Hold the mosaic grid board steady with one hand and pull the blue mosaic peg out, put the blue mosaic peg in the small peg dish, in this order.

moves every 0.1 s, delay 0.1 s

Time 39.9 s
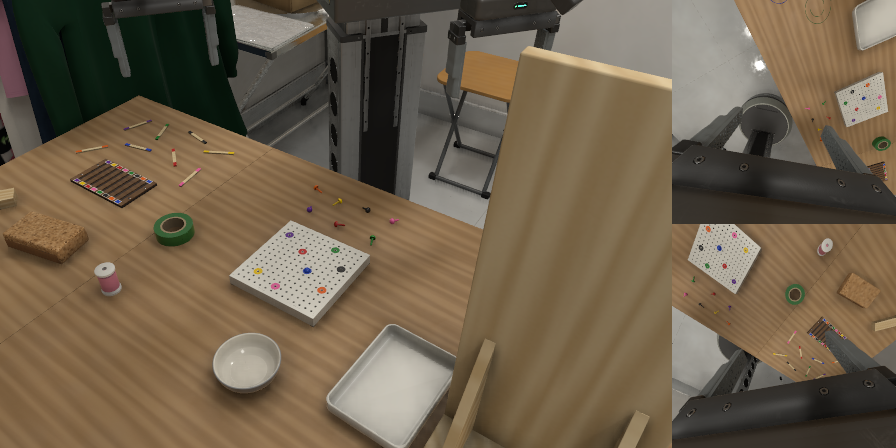C540 R441586442500600500405500470110e402502488 L552588429500600500405500470110e586500485

hold
R500502500 L500502500
R500507500e500508500 L500507500e500508500
R500515500e500515500 L500515500e500515500
R500522500e500521500 L500522500e500521500
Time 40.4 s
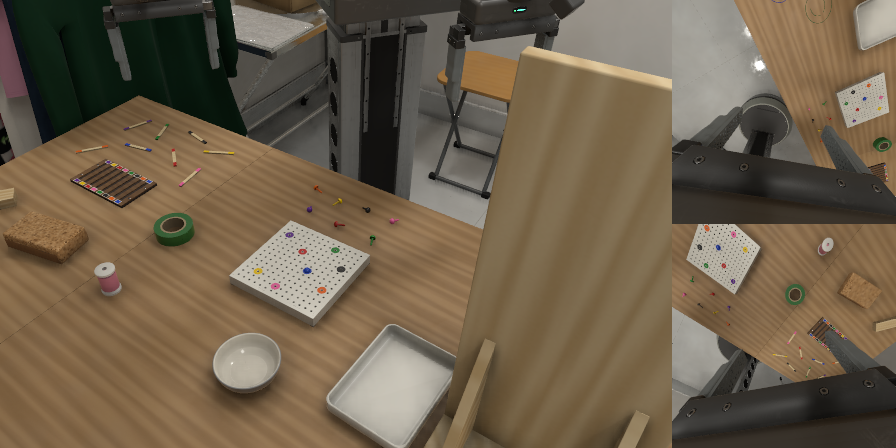C540 R441589442500600500405500470110e402503488 L552590429500600500405500470110e586501485

R500527500e499524498 L500527500e501524499
R500526500e499525498 L500527500e501524498
R501521500e500521500 L500521500e500521500
R501520501e500521500 L501520501e500521500
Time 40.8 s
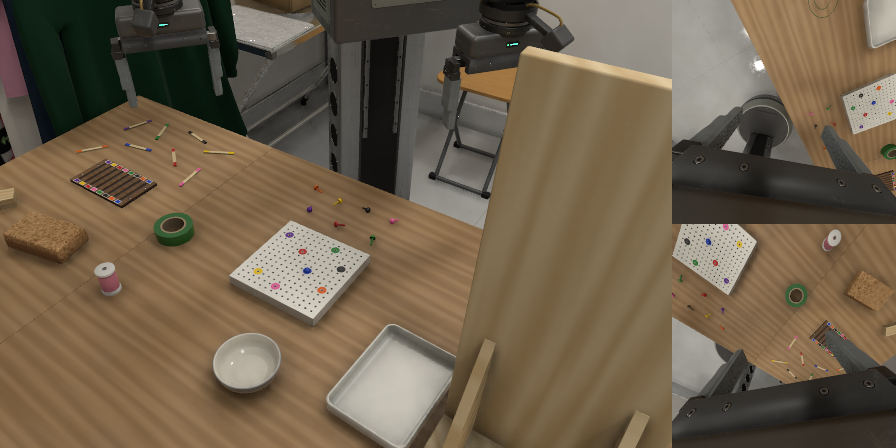C540 R441599442500600500405500470110e402513487 L552601429500600500405500470110e586510484

R500520501e500521501 L501520501e500521500
R500521501e500522500 L500522501e500522500
R500521500e500521500 L500521500e500521500
R500520500e500520500 L500520500e500520500
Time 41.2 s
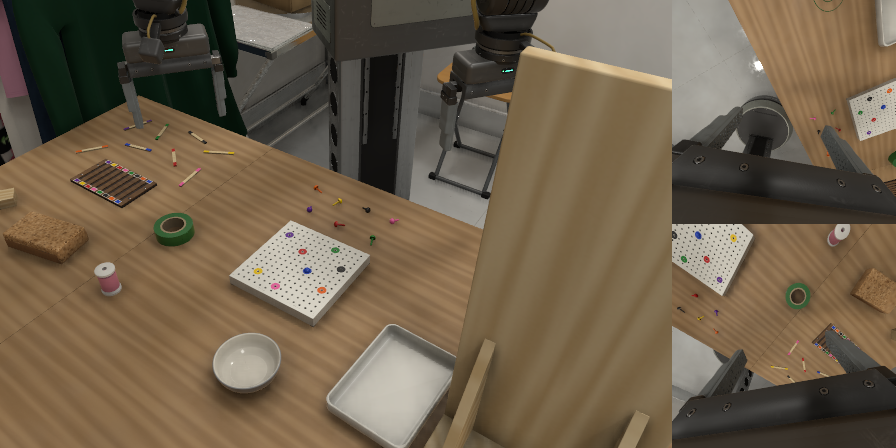C540 R441607442500600500405500470110e402522488 L552608429500600500405500470110e586519484

R500519500e500520500 L500519500e500520501
R501517500e501519501 L500517500e499519502
R501512500e502515502 L500512500e499516503
R500505500
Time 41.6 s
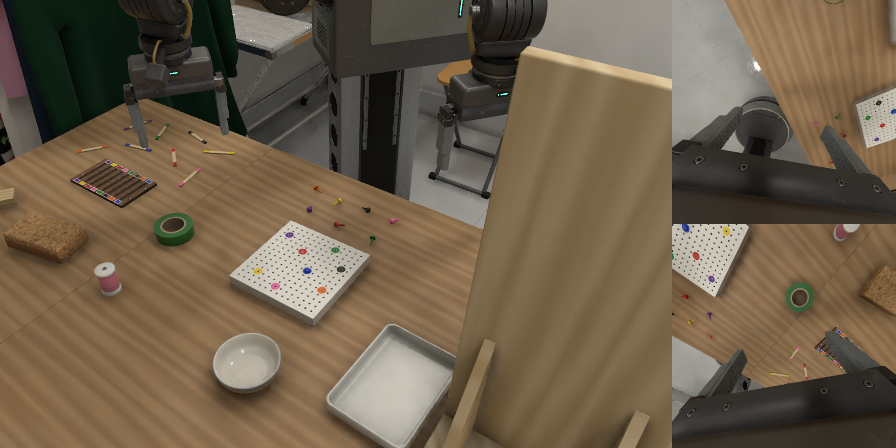C540 R441615442500600500405500470110e402530488 L552617429500600500405500470110e586528484

hold
hold
hold
hold
R508503494500500500460 L491502497499498503460
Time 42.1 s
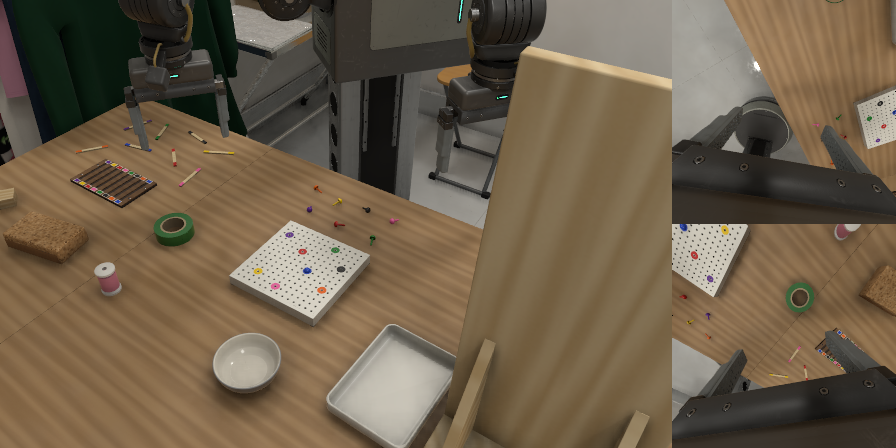C540 R441616442500600500405500470110e402532488 L552618429500600500405500470110e586530485

R517505486500500500460 L481504493498495507460
R527507478500500500460 L472508488496493511460
R533509473 L466510486496491513460
R535511470500500500460 L462511485495490514460
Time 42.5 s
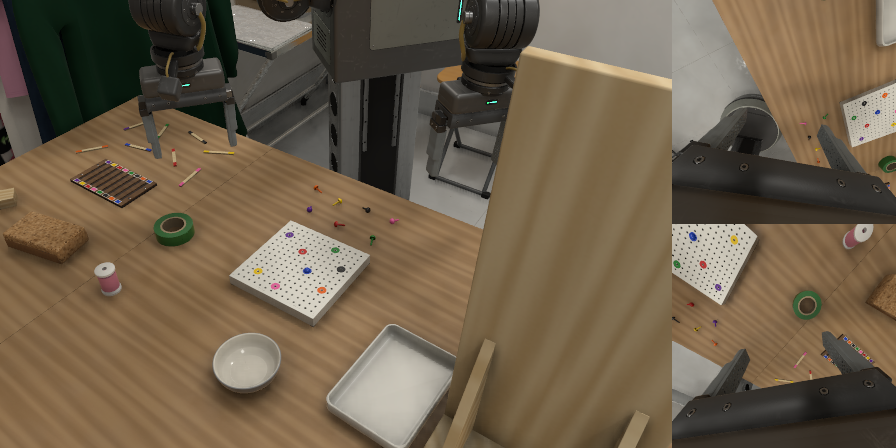C540 R445618438500600500405500470101e408529481 L546619427494600498406493466099e587533483

R535512470499500500460 L460511485495490514460
R535512471499500499460 L460512485495490514460
R535513472499500499469e529507467 L461513485495490515460
R535515471e524519464 L463515485494490515466
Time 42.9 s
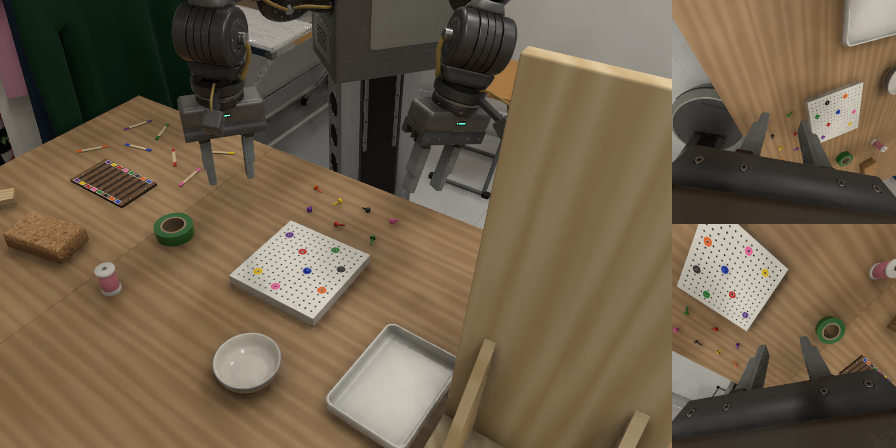C540 R460623426499600500405499470044e423527466 L530624421475596489415473454041e588542477

R534517471e524522465 L464517485494490514500
R533519472e529518469 L465520485495490514500
R531521474e530518472 L467522487495490515500
R527522478e525522475 L473522489495491514500
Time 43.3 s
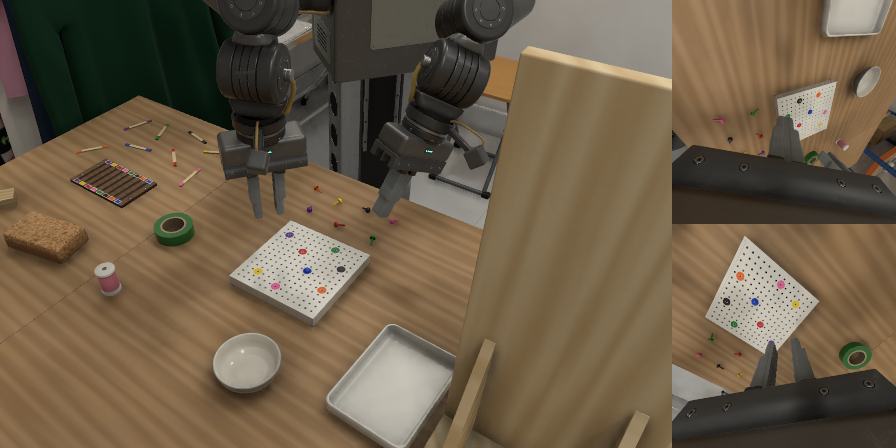C540 R476630412500600500405500470020e435534452 L513631414457587476432452445000e588553472

R522521482e521521479 L479521491495492511500
R516518486 L485518494496494509500
R511515491 L490515497497495507500
R506510495 L496509498498497504500
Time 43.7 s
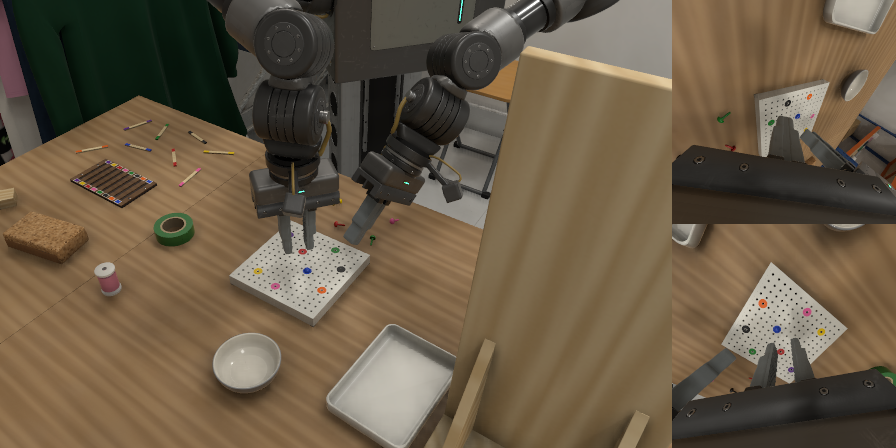C540 R486639404500600500405500470020e445542443 L503640410447577466448438441000e588566469

R503506498 L497506499499498503500
R501503500500500500500
R500501500
hold
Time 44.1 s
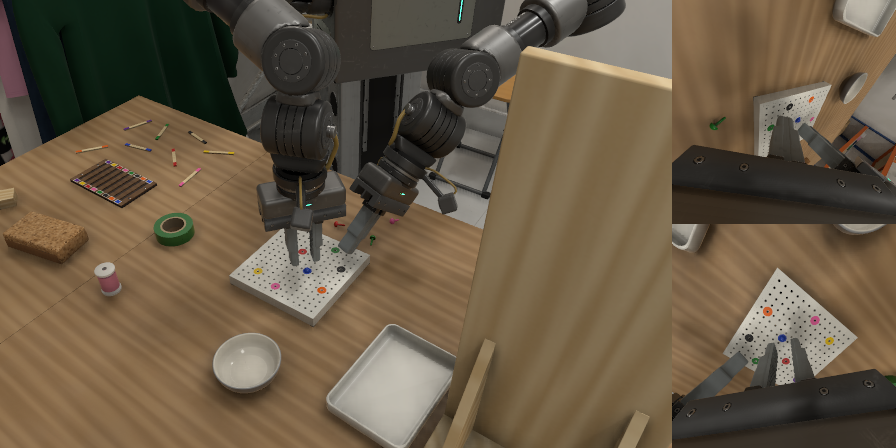C540 R487642403500600500405500470020e446544441 L502643409445574463453435440000e589570468

hold
R501504499 L501503500
R501509499 L501506499
R501511499 L501507498
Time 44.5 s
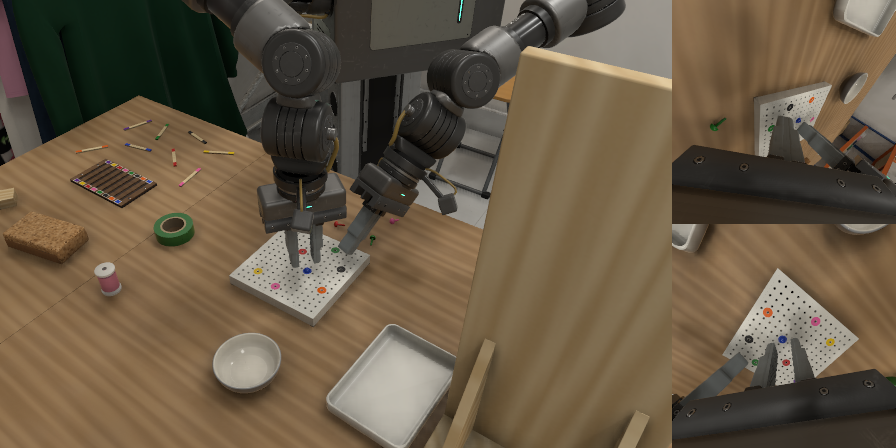C540 R488643403500600500405500470020e447545441 L502643409444574463453435440000e589570468

R501510499 L500506499
R501507500 L500505500
R500505500 L500504501
hold
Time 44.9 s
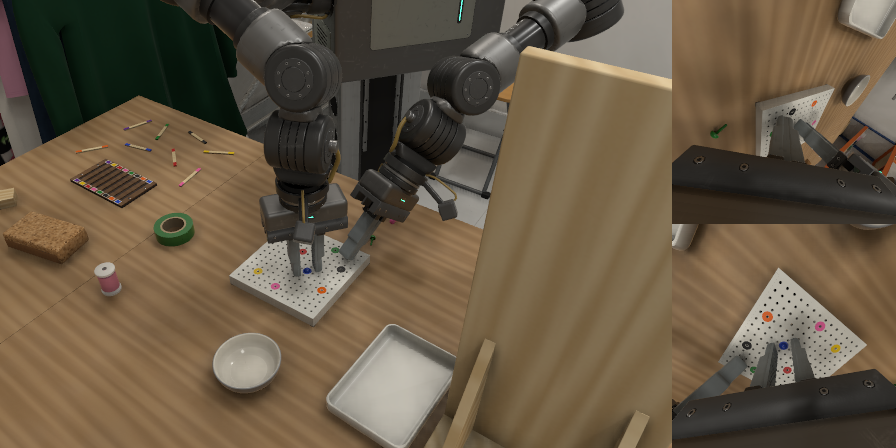C540 R488647403500600500405500470020e448547440 L502646408444574462453435441000e589572468

R500502500
R500502500500500500492
hold
R499502499500500500493
R499502500500500500495
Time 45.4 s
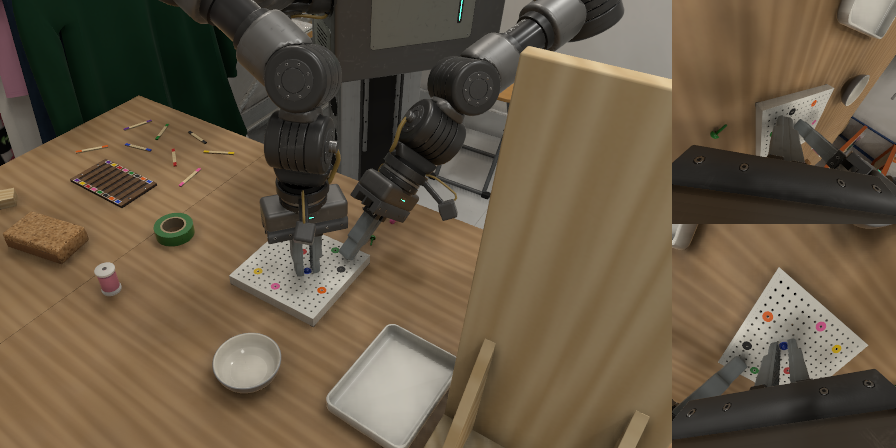C540 R488647403500600500405500470012e447547439 L502646408444574462453434441000e589572468

R500502500500500500496
hold
R500502500500500500497
R500502500500500500497
R500502500500500500497
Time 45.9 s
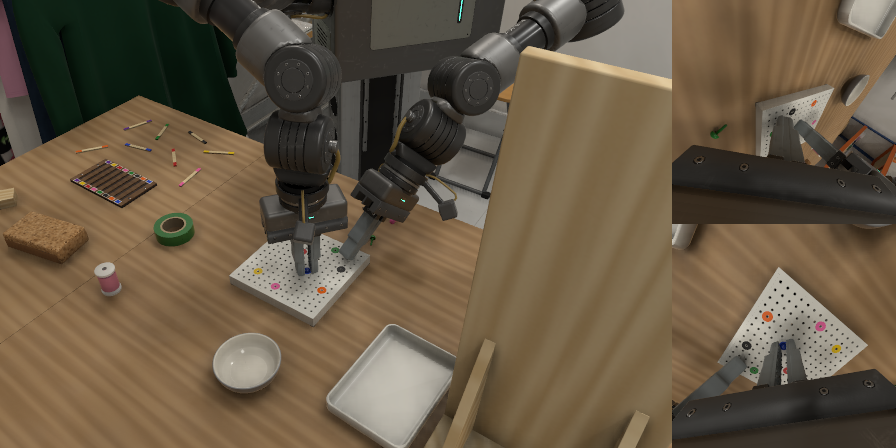C540 R488647403500600499405500470008e447547439 L502646408444574462453434441000e589572468

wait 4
R500500500
R500496500
R500491500
R500486500
R500484500
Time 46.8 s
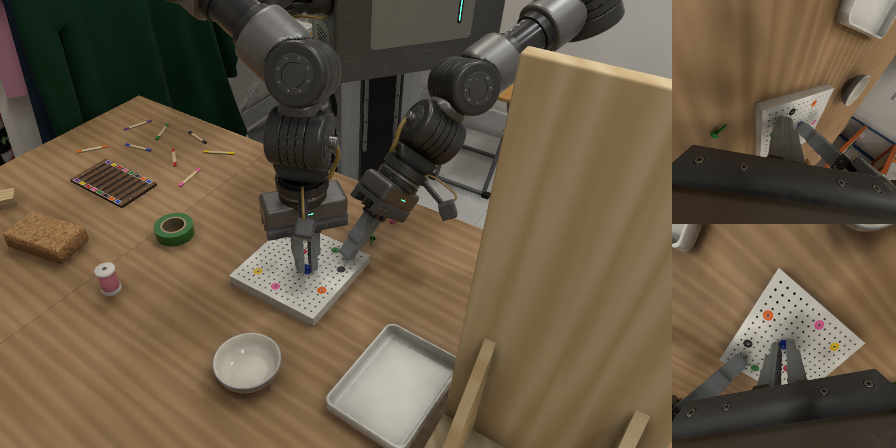C540 R488645403500600500405500470009e447546440 L502646408444574462453434441000e589572468

R500485500
R500491500
R500497500
hold
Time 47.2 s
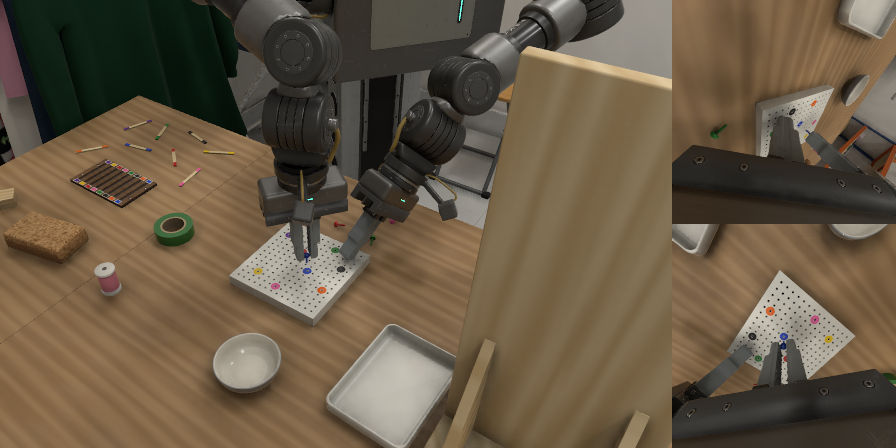C540 R488640403500600499405500470009e447543442 L502646408444574462453434441000e589572468

hold
hold
R497495491498500500500 L500499501
R492489481496500500500 L501493501501500499520
R487486470493500500500 L505484503
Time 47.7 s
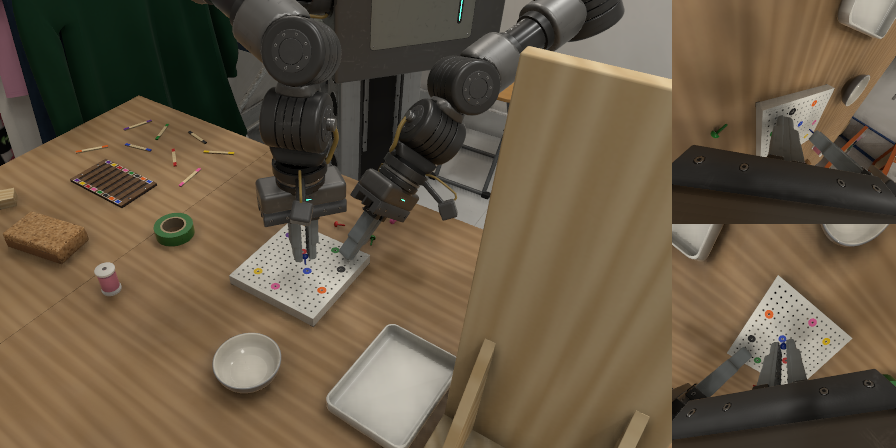C540 R487639400500600498405500470009e447542442 L502645408444574462453435441000e589571468

R483486462491500501500 L511477506
R482490457490500501500 L518474510
R482495455490500500500 L523474512
R480501454490500500500 L526475514
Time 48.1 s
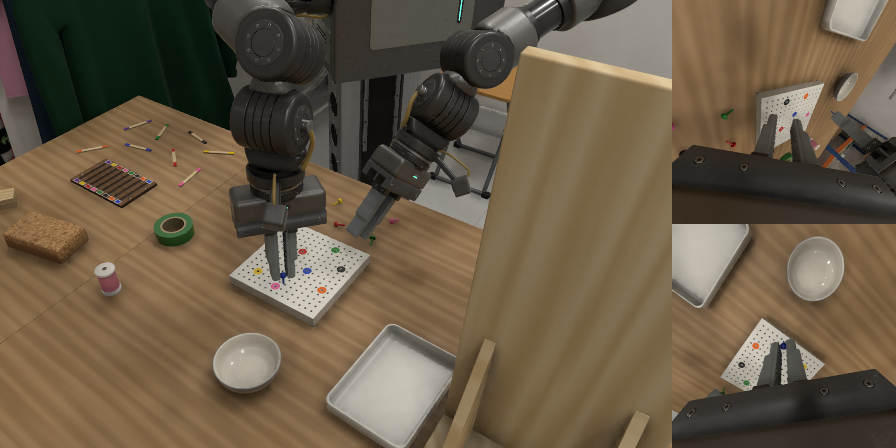C540 R480634384500599486405496470009e447541442 L508636411445574462453435440020e594564469

R480504456490500500500 L526477515
R483508462491500501500 L525481514
R487511469492500501500 L521485512
R491511479494500500500 L516489509
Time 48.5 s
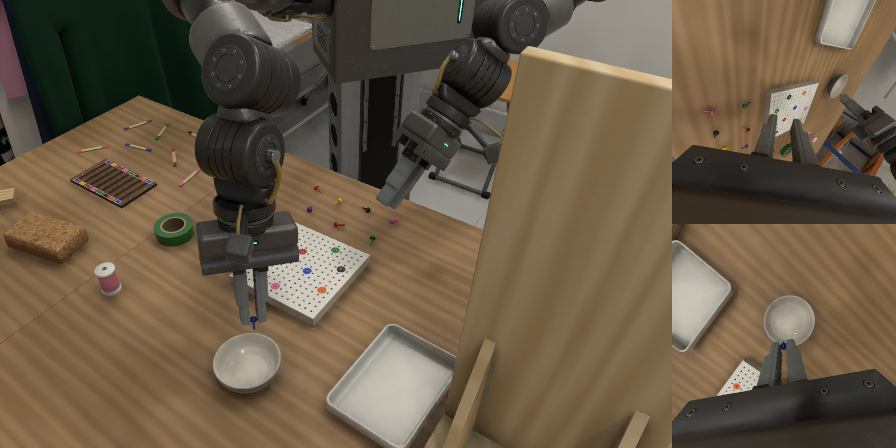C540 R473636367499597474405492471009e448546440 L518627417445574462453435440020e607555472

R495509488496500500500 L511493506
R497505495 L505496503
R499502498499500500500
hold
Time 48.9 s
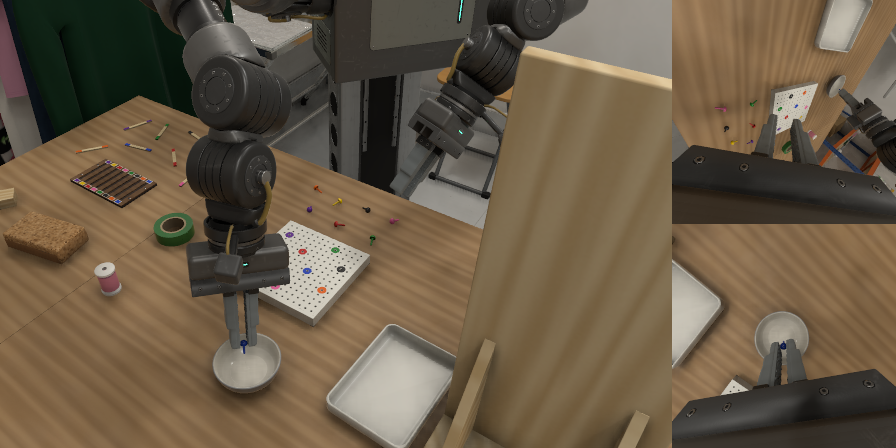C540 R471639362499595469405490472009e448550438 L522624419445574462453435440020e612552474

hold
R501507500
R501513500
R500515500
R500512500
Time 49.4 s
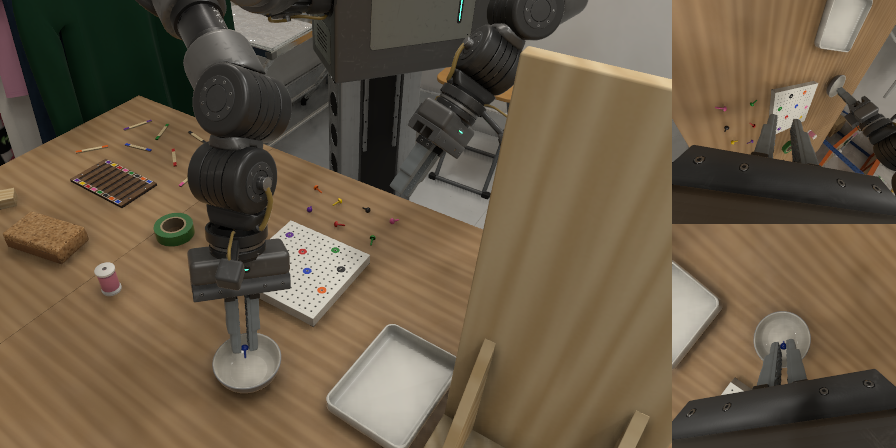C540 R471642362499595469405490472009e448552437 L522624419445575462453435440020e612552474

R500510500
R500506500
R500503500
R500502501
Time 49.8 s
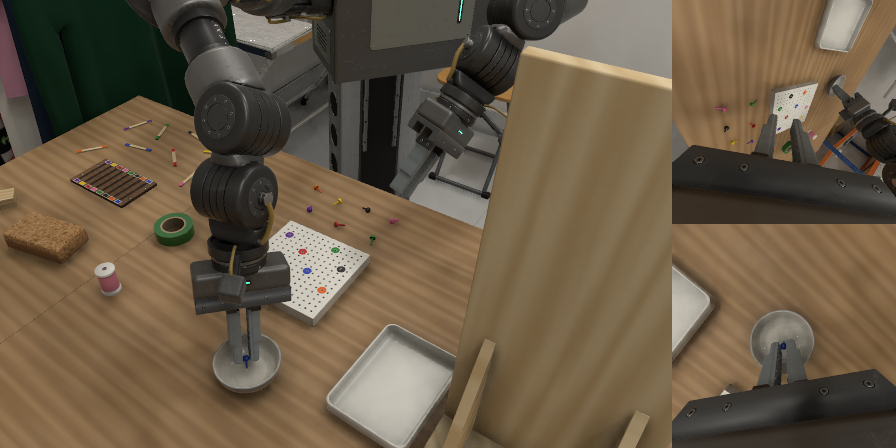C540 R471646362499595469405490472009e448554436 L522624419445575463453435440020e612552474

hold
hold
hold
R501500500500500500515
hold
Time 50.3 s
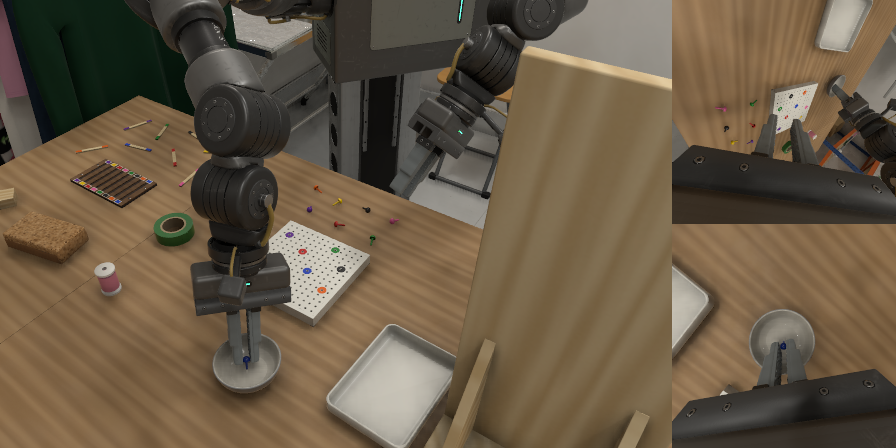C540 R471647362499595469405490472009e448555436 L522624419445575463453435440020e612552474

hold
hold
R500495500
R500487501
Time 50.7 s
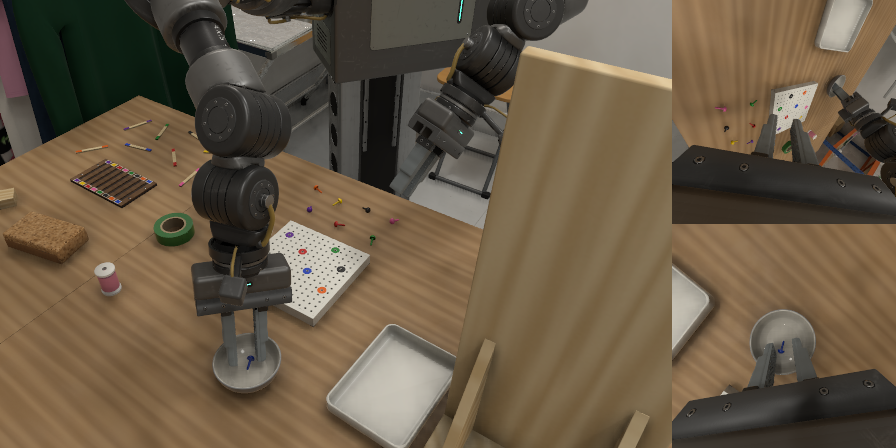C540 R471647362499595469405490472024e448555436 L522624419445575463453435440020e612552474

R500475502
R500464505
R500457510
R501457515
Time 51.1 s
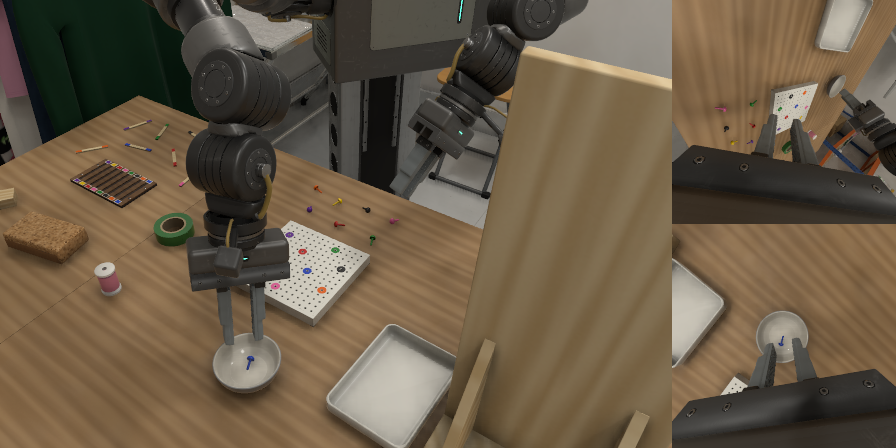C540 R471635364500595469405490471024e447549439 L522624419445575463453435440020e612552474

R500463517
R500473516
R500484512
hold
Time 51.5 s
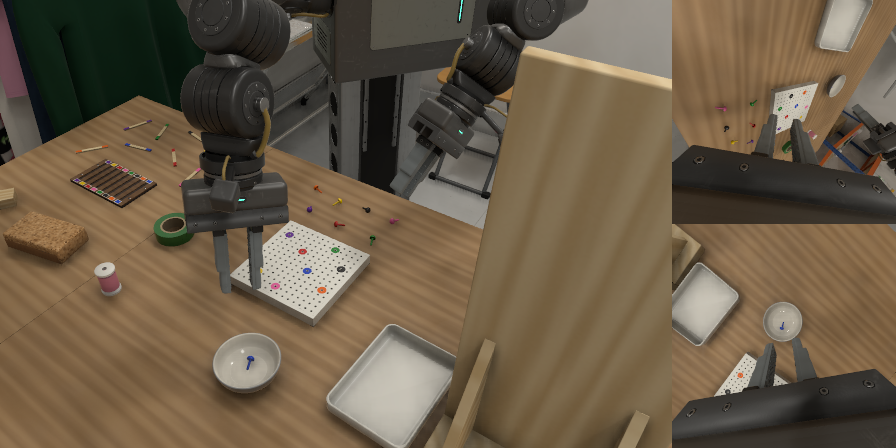C540 R471621370499595469405490472024e444539445 L522624419445575463453435440020e612552474

hold
R500500500
hold
hold
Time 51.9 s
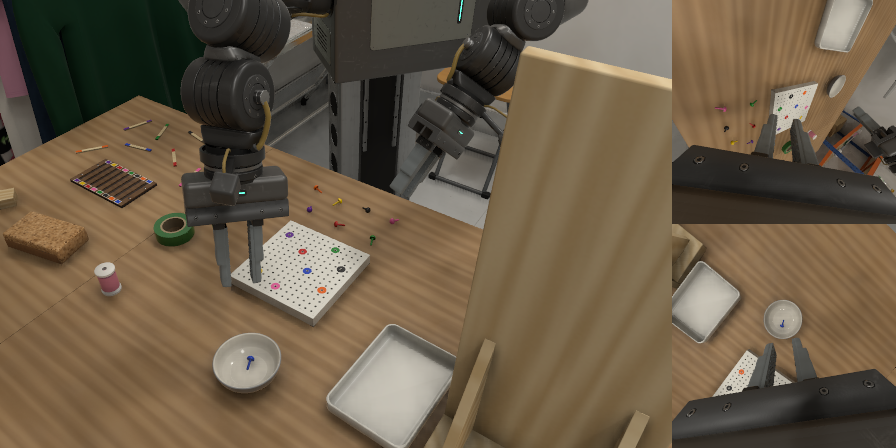C540 R471620371499595469405490472024e443537446 L522624419445575463453435440020e612552474

hold
hold
hold
hold
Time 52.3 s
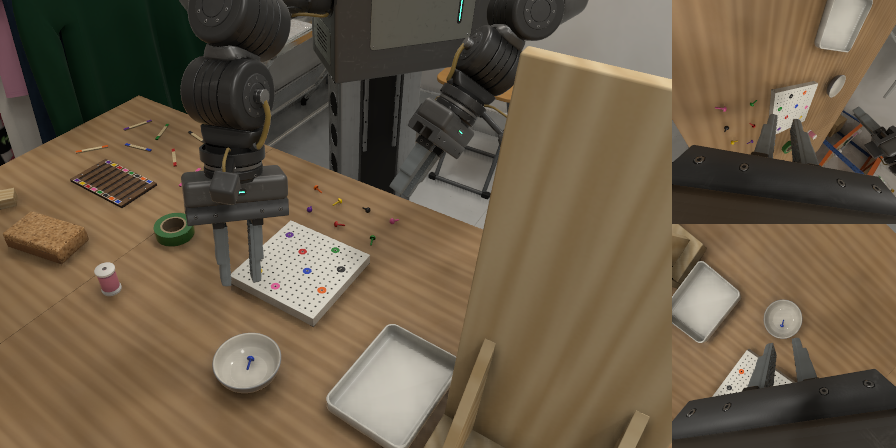C540 R471620371499595469405490472024e443537446 L522624419445575463453435440020e612552474

hold
hold
hold
hold
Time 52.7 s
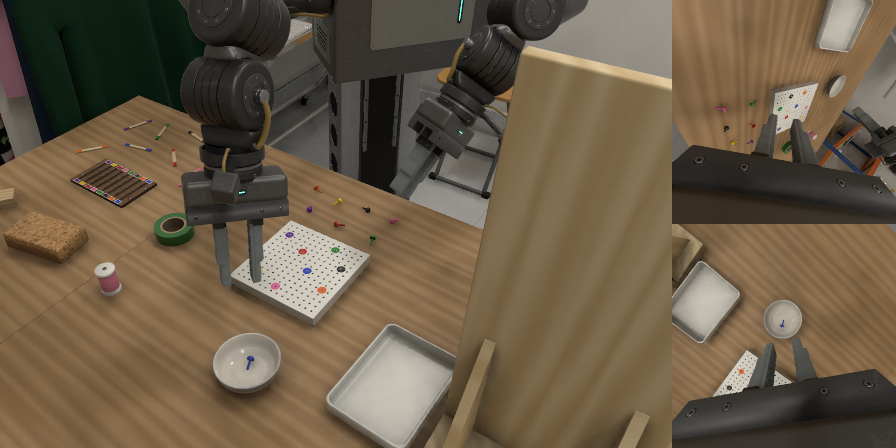C540 R471620371499595469405490472024e443537446 L522624419445575463453435440020e612552474

done
